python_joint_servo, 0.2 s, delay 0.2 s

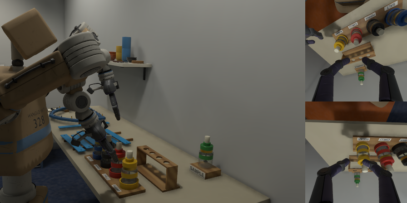R joints 124 17 -104 141 -69 -15 103, 351 -104 161, 48 22 -85, -38 93 3, 31, tips 0 -24 146, 0 24 147. L joints 142 4 -104 105 -68 28 103, 370 63 265, 29 -3 -96, 1 100 -3, 30, tips 0 23 146, 0 -23 147. Torso joints 485. Base. Camera 346 -1041 527, 14 97 -18, 99 -14 4
right.servo_j([2.165, 0.290, -1.809, 2.457, -1.198, -0.256, 1.791])
right.gripper.move(0.031)
right.move_thumb(0.000, -0.024, 0.146)
right.move_index(0.000, 0.024, 0.147)
left.servo_j([2.471, 0.077, -1.808, 1.836, -1.192, 0.496, 1.798])
left.gripper.move(0.030)
left.move_thumb(0.000, 0.023, 0.146)
left.move_index(0.000, -0.023, 0.147)
torso.move(0.485)
base.move(0.000, 0.000, 0.000)

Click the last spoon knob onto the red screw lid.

right.servo_j([2.166, 0.291, -1.809, 2.456, -1.198, -0.255, 1.789])
right.move_index(0.000, 0.023, 0.147)
left.servo_j([2.507, 0.072, -1.819, 1.803, -1.188, 0.542, 1.772])
left.gripper.move(0.031)
left.move_thumb(0.000, 0.024, 0.146)
